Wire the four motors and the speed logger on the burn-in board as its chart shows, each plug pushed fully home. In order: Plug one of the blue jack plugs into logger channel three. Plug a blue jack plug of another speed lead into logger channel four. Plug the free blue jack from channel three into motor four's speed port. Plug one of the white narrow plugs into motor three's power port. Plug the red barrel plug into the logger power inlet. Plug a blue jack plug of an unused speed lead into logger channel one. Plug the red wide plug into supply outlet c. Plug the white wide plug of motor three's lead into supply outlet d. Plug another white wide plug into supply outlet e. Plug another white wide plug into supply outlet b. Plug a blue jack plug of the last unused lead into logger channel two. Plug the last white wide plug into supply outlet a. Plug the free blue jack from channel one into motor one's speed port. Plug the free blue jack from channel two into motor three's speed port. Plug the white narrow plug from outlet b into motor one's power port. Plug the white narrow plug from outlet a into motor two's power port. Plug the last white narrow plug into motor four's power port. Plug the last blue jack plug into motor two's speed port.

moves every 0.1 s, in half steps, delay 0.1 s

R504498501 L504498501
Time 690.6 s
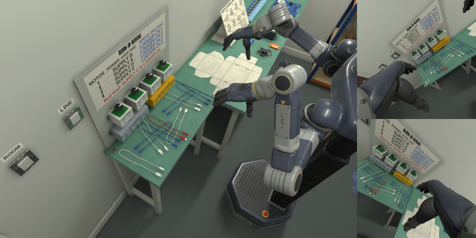C554 R569665462500600500416500554096t515488623i521606624m504606625r487607622l472604602e632654502 L553656376500600500584500446096t515512623i521394624m504394625r487393622l472396602e585666317

Rm500498500
Ri498500500m500481499r500489501l500498501
Ri496500500m500456485r500458494l502476507
Ri495500500m502446462r502437467l506446496
Rm502461457r503451448l507440468
Ri498500500m502484470r502479458l505464455
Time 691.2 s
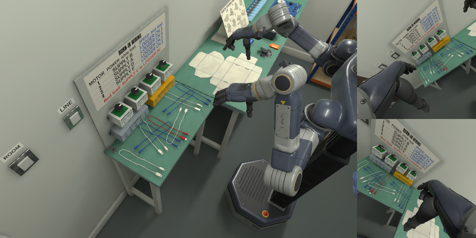C554 R570665462500600500416500554080t515488623i517606624m504560608r488560612l474575609e632654502 L553656376500600500584500446096t515512623i521394624m504394625r487393622l472396602e585666317

Rl501490466
Rm500499494
Rm500500496r500500498l500501495
Rr500500498l500501497 Lm500502500
Rr500500498l501500498 Li498500500m500519499r500511501l500502501
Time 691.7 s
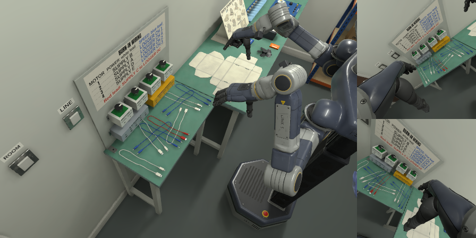C554 R569665462500600500416500554072t515488623i515606624m506544575r490539569l478539561e632654502 L553656376500600500584500446096t515512623i521394624m504394625r487393622l472396602e585666317

Rr500500498l501500499 Li496500500m500544485r500542494l502524507
Li495500500m501554462r502563467l506554496
Lm502539457r503549448l507560468
Rr500501499 Li498500500m502516470r502521458l505536455
Lm501504488l501510466
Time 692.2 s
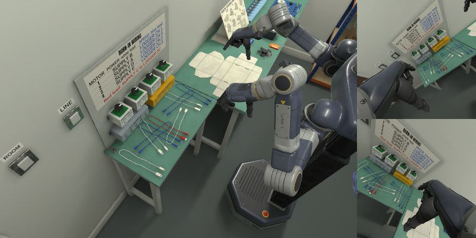C554 R570665462500600500416500554072t515488623i515606624m506544575r490539567l479539560e632654502 L553656376500600500584500446072t515512623i516396624m505455584r490460579l478460585e585666317

Lm500501494
Rt500501500i500499500 Lt500499500i500501500m500500496r500499495l500499494
R510504509497500503500t500509502i500492502e509502514 L501508504504498499500t500491501i500509501e504506494
R518514521493502505500t500512501i500488501e525502533 L496522506509496495500t500486501i500512501e513510484
R529524538489506506500t500513499i500485496e536514553 L488540509513494489500t500486499i500515495e524522478
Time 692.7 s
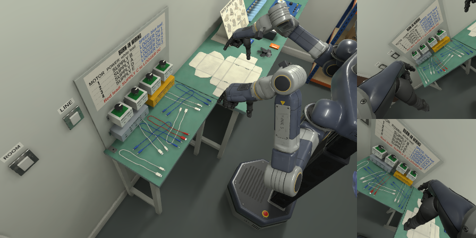C554 R570666464499600499416500554064t515493624i515600625m506544575r490540567l479539560e635655506 L552657377501600502585500447063t515506624i515401625m506456575r490460566l478461560e587668315

R538532552484506508500t500511495i500488493e555522569 L483556512520492484500t500488493i500514489e530532472
R546542566480508509500t500511489i501487483e585522586 L478574516527488480500t500487485i500513483e535544472
R556552577476510511500t501512484i501489486e601542589 L473588518532486478500t501490485i501511488e526570484
R560556582473510512500t501510487i501490491e605576583 L471594519533486475500t501489489i501510494
R560558582473510512500t501512493i501490498e606598568 L471598519533486475500t501489495i501510499
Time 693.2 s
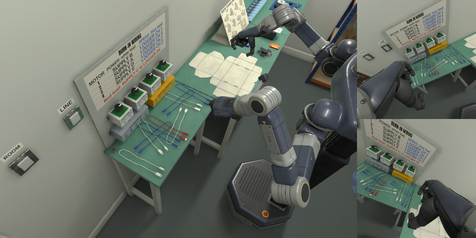C554 R580676478491598484420502560033t516512614i516578609m506544575r490540567l479539560e652661524 L547674381516596523589496454031t516486611i516423609m506456575r490460566l478461560e593678310

R560558582475510513500t501510498e610606549 L469600520533484475500t501491498i501505500e506614521
R560558582475510513500t501510499e615614530 L469600520533484475500t501492500i501505500
R560558582473510512500t500501500i500499500e616614509 L471600521533484475500t499502500i500503499m500500499
R562556582473510512500t500501499i501494498m500500498r500500498l500500499e615612490 L471598521533484475500t500495498i502510496m500500497r500500498l501500498
R562558582475510513500t500499500i500497500m500499500r500500499l500500499e598620466 L473592518532486476500t500499500i500501500m500501500r500501500l501500500
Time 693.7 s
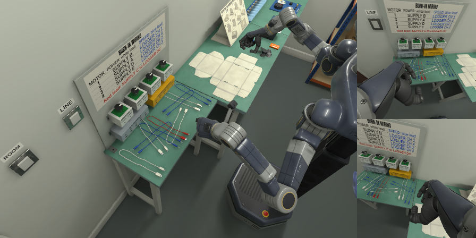C554 R597694502474587459426509566015t517526606i517568607m506544574r490540567l479539560e690697534 L538704389534574558592484465015t517475606i517434607m506456574r490460566l478461560e599712317

R560560582475510513500t500503500i500499501m500500501l500500501 L476582517529488479500m500500501r500500501
R558560583474510511500t500509498i501493498m500500499r500500499l500500499 L481568513522488484500t501497499i500502500m500500501r500500501l500500501
R559560581474510511500t500502500i500501500m500501500r500500501l500500501 L486556509517490488500t500499500i499499501
R559560581475510513500 L489540506514494491500
R559560581475510513500m500500501r500500501l500500501e540556441 L493524505508496493500m500500501
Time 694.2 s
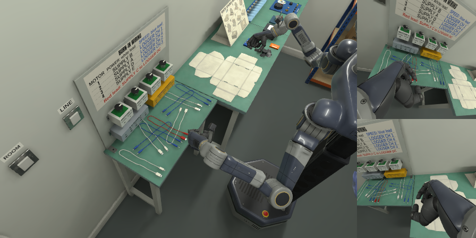C554 R613710524459570442431517570008t517531606i518563607m506544573r490540566l479539559e710725517 L532724393539552576592475470009t517471606i518436607m506457574r490460566l479461560e604727325

R555556574476510511500i500501501e530538453 L496512501503496497500i500499500
R549550565478508510500
R541540553482508509500 L502500499500500500500
R533532543488506507500
R524524530491504505500
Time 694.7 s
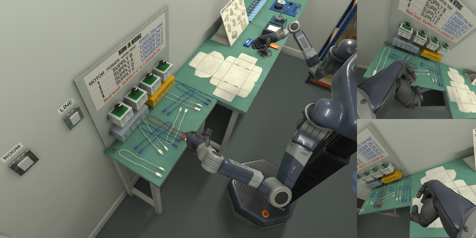C554 R625723542447552433434524571011t517528606i518566608m506544574r490540566l478539560e714732507 L531726394539548578592474471010t517471606i518435608m506457575r490460566l479461560e604728326

R518514519492502503500
R510508509
R505502502500502500500
hold
R502498499500500500500
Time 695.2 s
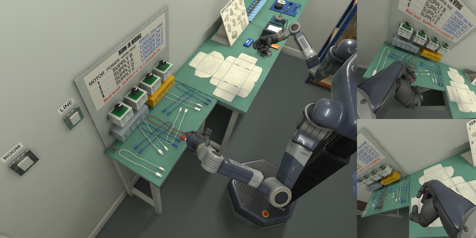C554 R628726546445548432435526571011t517528606i518566608m506544574r490540566l478539560e714733506 L531726394539548578592474471010t517471606i518435608m506457575r490460566l479461560e604728326

hold
hold
hold
L504498499
R503498497
L503498497
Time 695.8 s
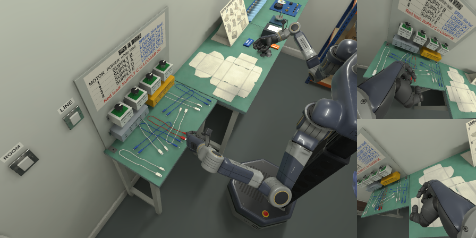C554 R628726546445548432435526571011t517528606i518566608m506544574r490540566l478539560e714733506 L531726394539549578592474471010t517471606i518435608m506457575r490460566l479461560e604728326

hold
hold
L502498499
Le497508510
Le494522530
Le492530543
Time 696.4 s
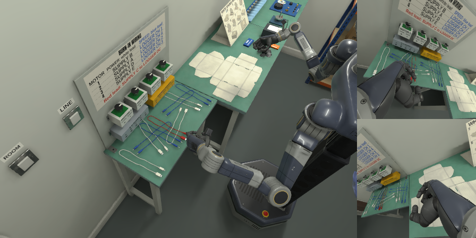C554 R628726546445548432435526571011t517528606i518566608m506544574r490540566l478539560e714733506 L531726394539548578592474471010t517471606i518435608m506457575r490460566l479461560e604730329

Le491530546
Le489526546
Le489524546
Le489520545
Le489516545
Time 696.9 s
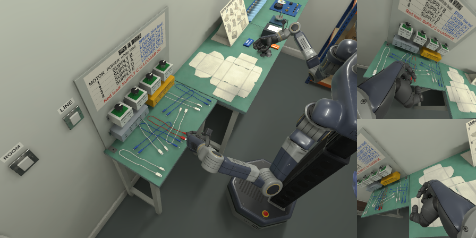C554 R628726546445548432435526571011t517528606i518566608m506544574r490540566l478539560e714733506 L531726394539548579592474471011t517471606i518435608m506457575r490460566l479461560e602736339

Le489514545
Le492510535
hold
hold
hold
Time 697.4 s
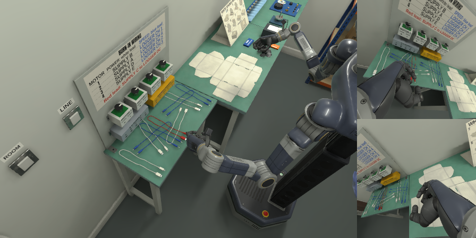C554 R628726546445548432435526571011t517528606i518566608m506544574r490540566l478539560e714733506 L531726394539548578592474471011t517471606i518435608m506457575r490460566l479461560e600739348

R502502499 L501502497
R502514499e503512503 L502514499e498516501
R502526499e503526503 L502526499e498530501
R502524499e501528504 L502526499e498530501
R501512497e499514503 L502512499e498516501
hold
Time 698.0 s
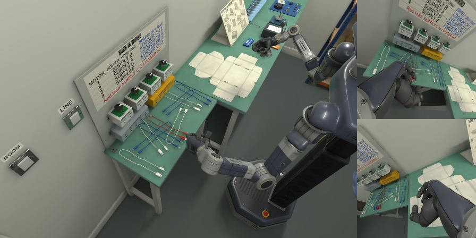C554 R628731546445548432435526571011t517528606i518566608m506544574r490540566l478539560e715738506 L531731394539548578592474471011t517471606i518435608m506457575r490460566l479461560e599745349

hold
hold
hold
hold
B503501500
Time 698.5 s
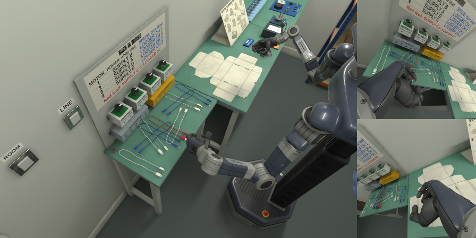C554 R629731546445548432435526571011t517528606i518566608m506544574r490540566l478539560e715738506 L531731394539548578592474471011t517471606i518435608m506457575r490460566l479461560e599744349

B511504501
B521507502
B530510502
B538513503
B545515503
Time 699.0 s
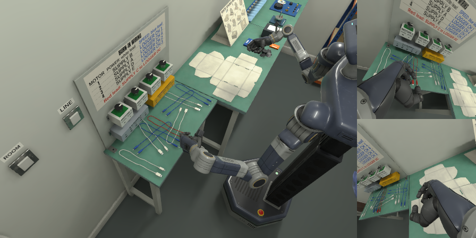C554 R618731548445548432434526571011t517528606i518566608m506544574r490540566l478539560e706738509 L521731396538549579592474471011t517471606i518435608m506457575r490460566l479461560e591744350

B550517504
B553518504
B554519504
B555519504
B553518504
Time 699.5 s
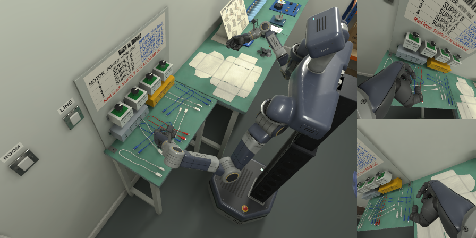C554 R582731555446548431433526570011t517528606i518566608m506544574r490540566l478539560e669738518 L488731401537549579593474473011t517471606i518435608m506457575r490460566l479461560e557744357

B550517504
B545515503
B538513503
B530510502
B521507502
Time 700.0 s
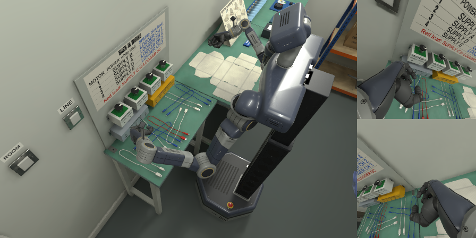C554 R557731559447548430433526569011t517528606i518566608m506544574r490540566l478539560e647738522 L465731404536548580593473474011t517471606i518435608m506457575r490460566l479461560e537745361

B511504501
hold
hold
hold
hold
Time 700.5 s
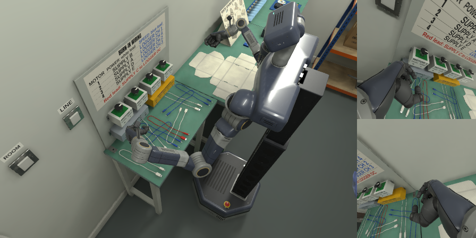C554 R554731560447548430432526569011t517528606i518566608m506544574r490540566l478539560e641738523 L462731404536548580593474474011t517471606i518435608m506457575r490460566l479461560e531745362

hold
hold
hold
hold
L504498499 E499501
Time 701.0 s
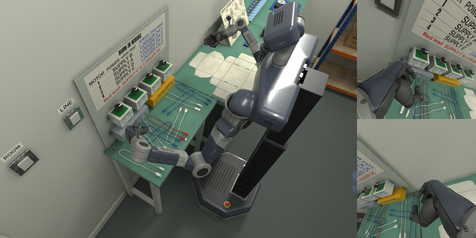C554 R553731560447548430432526569011t517528606i518566608m506544574r490540566l478539560e641738524 L461731405536548580593474474011t517471606i518435608m506457575r490460566l479461560e531744362

E486513
E465533
E450547
E454543
hold
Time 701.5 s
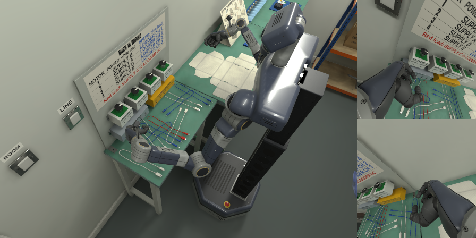C554 R553731560447548430432526569011t517528606i518566608m506544574r490540566l478539560e641738524 L461731405536548580593474474011t517471606i518435608m506457575r490460566l479461560e531744362

hold
hold
hold
hold
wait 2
R506500483503500501500t500502499i500497499
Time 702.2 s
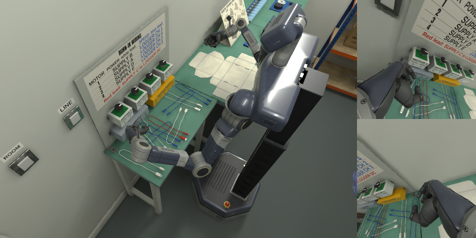C554 R553731560447548430432526569011t517528606i518566608m506544574r490540566l478539560e641738524 L461731405536548580593474474011t517471606i518435608m506457575r490460566l479461560e531744362

R508504465506498499500t501510496i501490495m500500498r500501498l501500498
R492518451510498497500t500503499i500496499m500500499r500500499l500500499
R471534443511498498500t501510496i501491496m500500498r500500498l500500498
R452550433513496499500t500497502i500501502m500500501r500500501l500500501
R439560427517496497500i499504502m500500502e477534453
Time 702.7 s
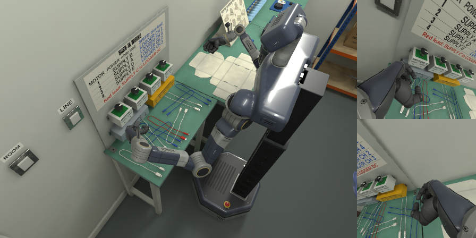C554 R548739547449555434431521570000t518537603i519557605m506543572r490540565l478539558e639745514 L461731405536548580593474474011t517471606i518435608m506457575r490460566l479461560e531744362

R432564424517496497500i499506503e476532451
R433564426517496497500e472530449
R435562425519498496500e471526450
R435562425520498495500
R437562424519498496500
